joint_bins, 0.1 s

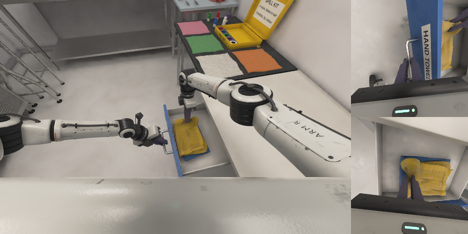R joints 69 -8 -106 22 -81 79 -73, 515 -66 733, -24 -5 -97, -95 -22 25, 9. L joints 57 39 -105 96 65 -30 77, 393 63 692, 11 -49 -87, 20 -84 50, 12. Torso joints 394. Base. Head 0 57. Camera 139 0 1349, 54 0 -84, 0 -100 0

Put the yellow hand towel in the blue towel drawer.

128 127 128 126 128 128 127 10 128 128 128 128 128 128 128 0 128 128 128 128 128 128
